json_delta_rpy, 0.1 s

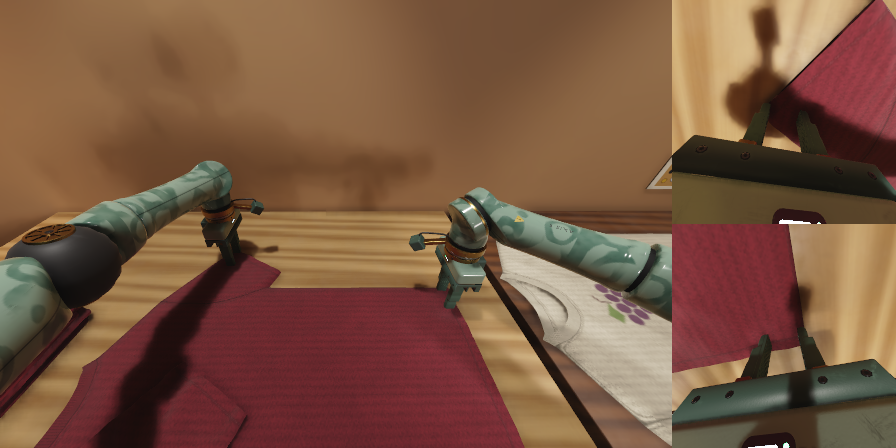R 573 -240 14, 0 -1 -100, 100 0 0, 37. L 700 267 14, 1 0 -100, -100 0 -1, 38. Base. Head 0 36. Camera 210 0 462, 81 0 -58, 0 -100 0

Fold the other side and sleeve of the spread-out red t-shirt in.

{}
